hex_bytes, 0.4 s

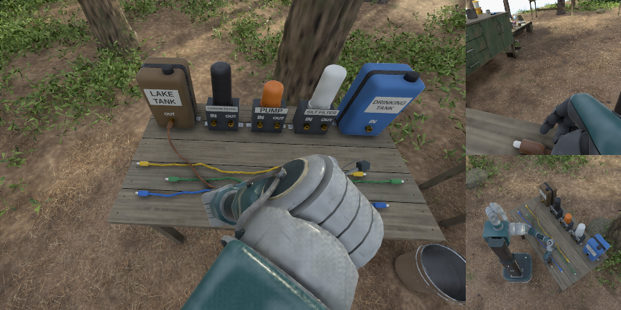R 400 627 174, 65 76 -5, -6 -1 -100, 19, tips 15 23 124, 15 71 125, 7 43 74, -10 40 66, -22 39 60. Base. Head -53 56. Camera 1460, 0 83 56, 100 0 0

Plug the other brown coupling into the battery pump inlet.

77B8048C8800800800CE4800800800800800800800800800800800800800800800800800800800800
